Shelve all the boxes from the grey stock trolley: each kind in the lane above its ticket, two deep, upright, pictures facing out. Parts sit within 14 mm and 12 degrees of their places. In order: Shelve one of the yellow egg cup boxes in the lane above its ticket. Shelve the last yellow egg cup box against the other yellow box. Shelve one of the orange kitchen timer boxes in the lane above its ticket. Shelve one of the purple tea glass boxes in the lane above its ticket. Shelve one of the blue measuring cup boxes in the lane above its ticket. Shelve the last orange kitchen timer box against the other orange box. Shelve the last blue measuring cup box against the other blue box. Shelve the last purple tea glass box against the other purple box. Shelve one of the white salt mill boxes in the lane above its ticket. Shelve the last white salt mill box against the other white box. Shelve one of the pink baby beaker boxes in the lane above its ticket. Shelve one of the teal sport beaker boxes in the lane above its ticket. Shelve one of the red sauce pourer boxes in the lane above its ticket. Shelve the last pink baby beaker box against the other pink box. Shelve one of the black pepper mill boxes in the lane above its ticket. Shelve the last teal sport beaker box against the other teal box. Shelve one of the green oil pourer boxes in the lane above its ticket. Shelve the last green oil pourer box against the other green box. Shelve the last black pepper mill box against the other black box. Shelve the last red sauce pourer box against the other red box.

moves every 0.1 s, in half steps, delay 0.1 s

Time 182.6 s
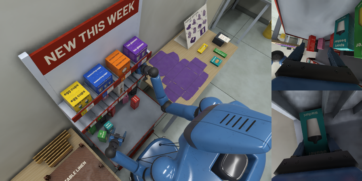C561 R508776460433544559434500425060e583810386 L492833342524558578404500529079e545830264

R500512500
R500508500500500500514
hold
R500500498
hold
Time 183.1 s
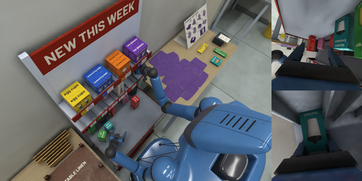C561 R508779461433544560434500425062e584811385 L492833342524558578404500529079e545830264

R502500500
hold
L502500502
L509498513
L517494528498496500500
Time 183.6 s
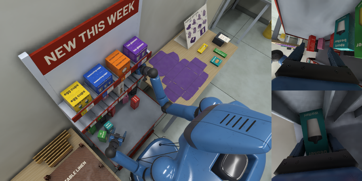C561 R508779461433544560434500425074e584811385 L492833343524558578404500529079e545830264

L529490555494482499500
L540488577488470497500
L546488585484462496500
R502498498 L545488587484456496500
R507494491 L545486587482450496500
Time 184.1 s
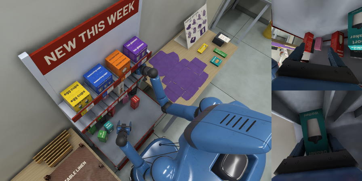C561 R508779461433544560434500425074e584811385 L502831361506565575400504505079e547830264

R518488484 L546484585480448496500
R531480475 L547484587481446494500
R540474466 L549486589481444494500
R549468457 L551486592480444496500
R559462458502502502505 L553484590482448496500
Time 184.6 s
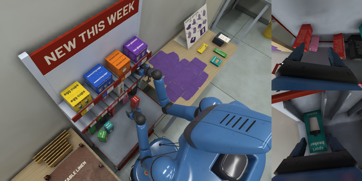C561 R516774454433544560434500425074e585812383 L515828385475579556411504454079e543827284

R569452479509508507500 L550482582484458496500
R574444502515512510500 L543486571488470497500
R577440512517514512500 L533490552494482497500
R573442514519516514500 L521494530
R556456508513512509500 L509496513
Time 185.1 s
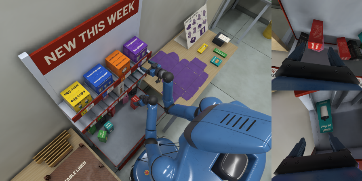C561 R536759452436531570427502432079e591814384 L527824405462585537430499429079e549815313

R534474501506506505500
R514488501
hold
hold
hold
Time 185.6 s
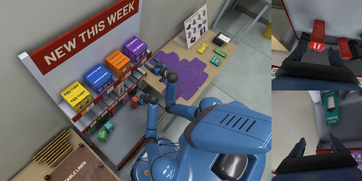C561 R542755452438525574424502435079e593815386 L527824406462585537429500429079e549814314

R500498498 L493510505
L487524511
L482538518
L478548522
L478546520
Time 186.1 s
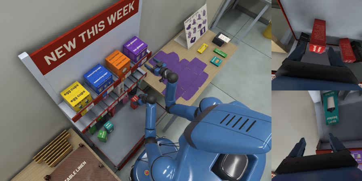C561 R542754452438525574424502435079e593814386 L524830409462585537429500429079e548814314

L482538516
L489528513
L491522509
L493514505
L496508504500500500478
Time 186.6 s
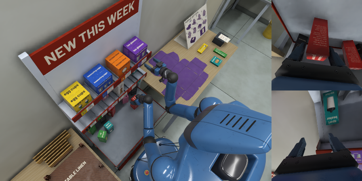C561 R542754452438525574424502435079e593814386 L520840413462585537429500429079e546813314

L498504502
hold
L500500500
hold
hold
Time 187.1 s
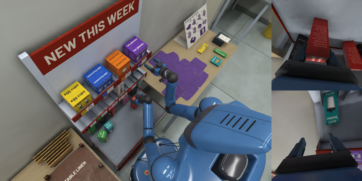C561 R542754452438525574424502435079e593814386 L520840413462585537429500429060e546813315

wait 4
L500498500
L500486500
L500472500500502500500
L496470496500516500500
L495476491500534500500
L491488485500554500500
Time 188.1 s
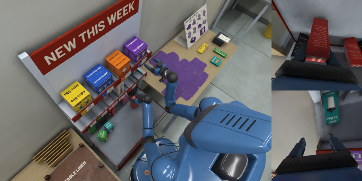C561 R542755452438525574424502435079e593814386 L519836413466585540423500436060e545813315

L488498481500566500500
L490500479500566500500
L492496481500558500500
L493496485500540500500
L495496489500524500500
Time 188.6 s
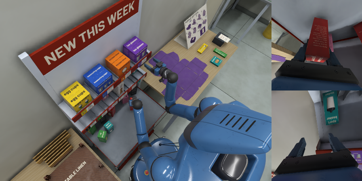C561 R542754452438525574424502435079e593814386 L516835408493585552401500487060e538818306

L497496494
L500498498500502500500
hold
hold
L500510498
L500520498
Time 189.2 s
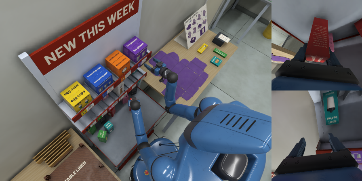C561 R542754452438526574424502435079e593814386 L516835407497585553400500494060e537818306

L500522498
L500518500
L500514500
L500508500500500500513
L500504500
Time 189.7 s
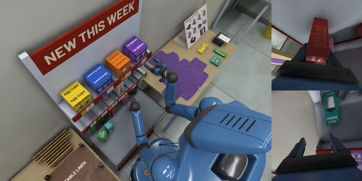C561 R542754452438526574424502435079e593814386 L516840406497585553400500494060e537819304

hold
hold
hold
hold
hold
hold
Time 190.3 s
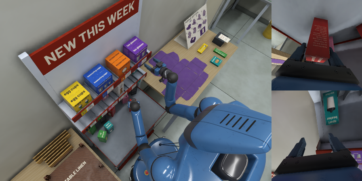C561 R542754452438525574424502435079e593814386 L516841406497585553400500494073e537819303

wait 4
R500502498 L500498498
R499514492 L501490494
R496530483500496498500 L501480486
R491558469500488498500 L500468478
R489584455498480496500 L501456472
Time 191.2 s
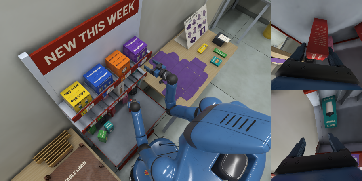C561 R541759450436526573425503433079e595817382 L516838404497585553400500494073e537820303

R485600446497472494500 L501446466
R484604442497466494500 L502446462
R484608440495462493500 L496464459504494502500
R484608440495460493500 L489488455510488503506
R484608440495460493500 L478516439514480503500
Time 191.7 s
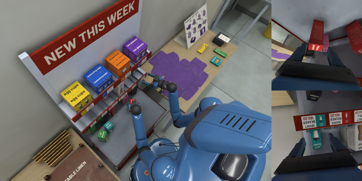C561 R537788434419532549449504414079e610828360 L516826394494583555400499491073e537821300

R484606438495458491500 L467536426517474506500
R486606438495458491500 L462544418521470508500
R488608438495460491500 L462544416523468508500
R488606438497462492500 L466538420519472508500
R488604440497466494500 L471530431516478506500
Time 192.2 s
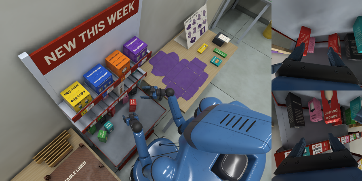C561 R533818417410540514486502401079e619830346 L506836373474571565406497465079e545829271

R489598447496472496500 L481520452510486503500
R493586453496478496500 L489512471504492502500
R495560467498488496500 L495506485
R496536481 L498502496
R499516494
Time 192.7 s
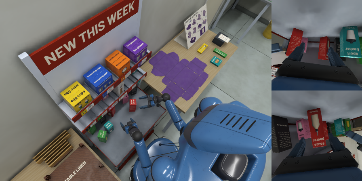C561 R531840405410543495506500400079e622830340 L503840363466566566410498456079e552830255

R500504498
hold
hold
R488506499500498500500
R472512499
R454520497
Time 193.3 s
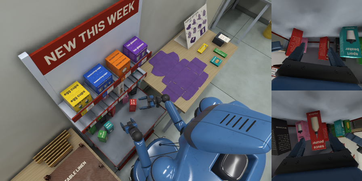C561 R529842404410544495506500400079e622830339 L503840363466567566410497456079e552830255

R444526496
R448526497
R458522498
R466516497
R474510497
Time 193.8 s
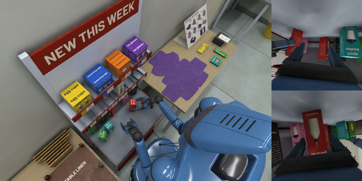C561 R516849403410544494507500400079e619830345 L503840363466567566410497456079e552830255

R484508498
R490506501500500500478
R494502499
hold
R500500500
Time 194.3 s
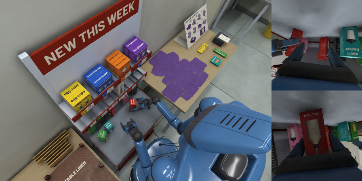C561 R512851403410544494507500400072e617830347 L503840363466567566410497456079e552830255

hold
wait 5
R500496500
R500484500
R500466500500502500500
R502442504500508500500
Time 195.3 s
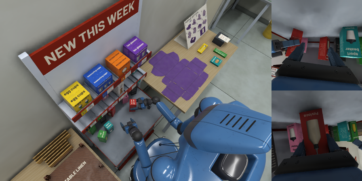C561 R512850403410544494506500400060e617830347 L503840363466567566410497456079e552830255

R503420506500514500500
R505402511500524500500
R508388517500532500500
R510382519500538502500
R512382521500542502500 L500500502
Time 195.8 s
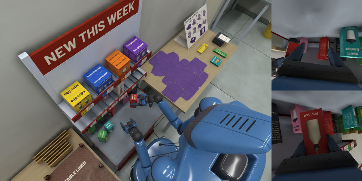C561 R513827406411544511488500401060e617830346 L503840363466567566410497456079e552830255

R512382521500544500500 L500502518502500500500
R512382521500544500500 L502502540504502500500
R514382522500542500500 L502504575510502503500
R514384520500538500500 L501504605517504506500
R512392517500532500500 L502504621521504508500
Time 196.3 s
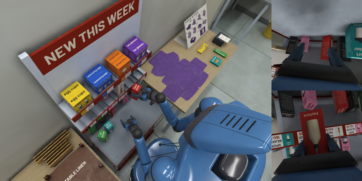C561 R517794411422544545450500414060e605828354 L503841372465564569410498457079e549830261

R509406513500526500500 L503504625523504508500
R505432509500516500500 L506502619523506508500
R504460504 L505502603519504508500
R504480502 L504502575512502503500
L503500545506502501500
